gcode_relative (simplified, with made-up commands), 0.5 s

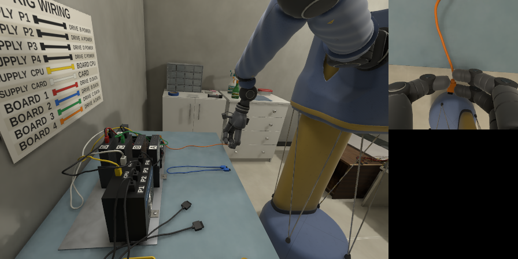R 53 -652 825, 3 -18 -98, -100 -4 -2, 4, tips 0 -17 158, 15 7 159, -15 12 161. Base. Camera 787 -902 1231, -91 9 -41, 7 100 7

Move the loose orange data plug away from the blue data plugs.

G91 G1 X-32.2 Y10.2 Z-19.4 A0.1 B0.7 C2.3 S0.0
